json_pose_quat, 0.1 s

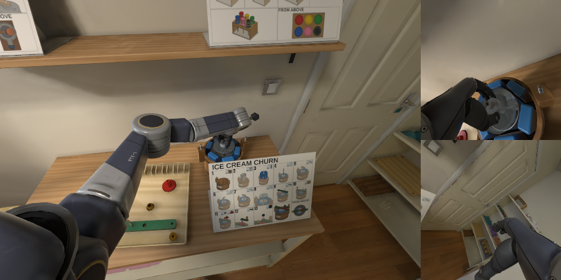R 357 -402 1279, 26 -33 -91, 89 -29 36, 96, tips 15 -12 123, 21 106 124, 4 106 125, -13 107 122, -28 104 102. L 676 115 1032, -4 -3 -100, -70 -71 5, 29, tips 15 -25 124, 24 -68 125, 6 -69 125, -10 -43 56, -22 -42 51. Base. Camera 113 21 1598, 69 20 -69, 28 -96 0
{"right": {"position": [0.357, -0.402, 1.279], "rotation": [0.214, 0.804, 0.554, 0.014], "gripper": 0.096, "thumb": [0.015, -0.012, 0.123], "index": [0.021, 0.106, 0.124], "middle": [0.004, 0.106, 0.125], "ring": [-0.013, 0.107, 0.122], "little": [-0.028, 0.104, 0.102]}, "left": {"position": [0.676, 0.115, 1.032], "rotation": [0.023, 0.924, -0.382, -0.010], "gripper": 0.029, "thumb": [0.015, -0.025, 0.124], "index": [0.024, -0.068, 0.125], "middle": [0.006, -0.069, 0.125], "ring": [-0.010, -0.043, 0.056], "little": [-0.022, -0.042, 0.051]}, "base": [0.000, 0.000, 0.000]}

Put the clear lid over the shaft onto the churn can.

{"right": {"rotation": [0.214, 0.804, 0.554, 0.013]}, "left": {"position": [0.676, 0.115, 1.017], "rotation": [0.027, 0.924, -0.382, -0.011], "gripper": 0.014, "thumb": [0.017, -0.042, 0.119], "index": [0.023, -0.058, 0.123], "middle": [0.006, -0.061, 0.123], "little": [-0.021, -0.041, 0.052]}}
